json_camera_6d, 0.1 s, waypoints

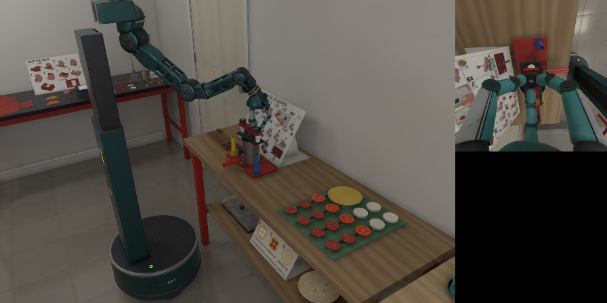R 139 -122 1663, 5 88 46, -99 0 11, 22, tips 0 -19 152, 17 10 153, -17 10 153. Base. Camera 906, -5 -89 -46
{"arm": {"position": [0.139, -0.122, 1.663], "rotation": [-0.100, 0.466, -0.879, -0.994, -0.005, 0.110], "gripper": 0.022, "thumb": [0.000, -0.019, 0.152], "index": [0.017, 0.010, 0.153], "middle": [-0.017, 0.010, 0.153]}, "base": [0.000, 0.000, 0.000]}

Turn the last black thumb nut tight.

{"arm": {"position": [0.140, -0.123, 1.661], "rotation": [0.466, 0.389, -0.795, -0.884, 0.251, -0.395], "gripper": 0.022, "thumb": [0.000, -0.019, 0.152], "index": [0.017, 0.009, 0.153], "middle": [-0.017, 0.010, 0.153]}, "base": [0.000, 0.000, 0.000]}
